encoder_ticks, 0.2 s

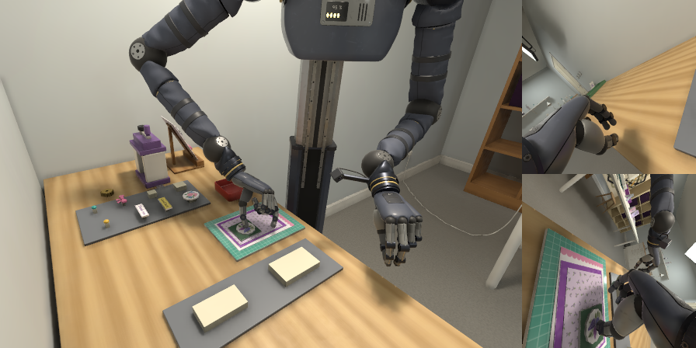R joints -3 59 -63 105 -57 -2 44, 283 -193 36, 51 5 -86, 4 100 8, 36, tips 12 11 124, 15 82 125, 6 43 74, -10 41 65, -22 39 59. L joints -8 14 -42 94 119 42 -103, 443 72 74, 48 1 -88, -88 4 -48, 13, tips 15 -33 125, 24 -60 126, 6 -60 125, -10 -41 66, -21 -39 60. Torso joints 897. Base. Camera 883 -200 477, -89 1 -45, 0 100 2
2011,2721,1330,3240,1398,2027,2544,36,12,11,124,15,82,125,6,43,74,-10,41,65,-22,39,59,1955,2208,1568,3122,3404,2526,881,13,15,-33,125,24,-60,126,6,-60,125,-10,-41,66,-21,-39,60,897,0,0,2048

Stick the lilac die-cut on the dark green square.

1997,2708,1352,3223,1390,2045,2544,36,15,12,124,15,81,125,6,43,73,-10,41,66,-21,39,59,1958,2206,1567,3119,3406,2526,878,13,15,-32,125,24,-60,126,6,-61,125,-10,-41,66,-21,-39,60,897,0,0,2048
